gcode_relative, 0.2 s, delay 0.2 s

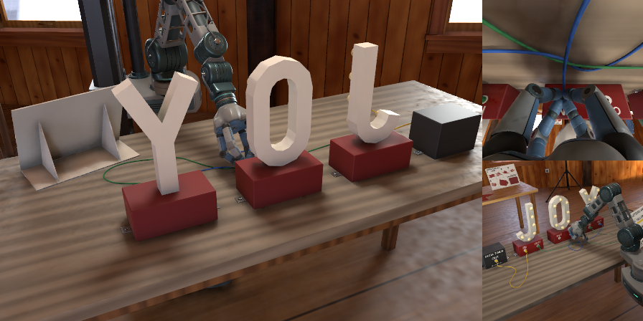R 231 -654 50, 16 -68 -71, 81 -32 49, 6, tips 0 -15 157, 14 0 157, 0 10 155, -11 0 156. Base. Camera 58 -1667 599, 14 87 -47, 98 -17 -3

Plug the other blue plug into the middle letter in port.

G91 G1 X0.8 Y-3.0 Z0.5 A0.0 B0.0 C0.0 S0.0
M100 (thumb) 0.0 1.2 -1.1
M100 (index) -2.1 0.0 -1.2
M100 (middle) 0.0 -2.3 -2.1
M100 (ring) 3.2 0.0 -1.2
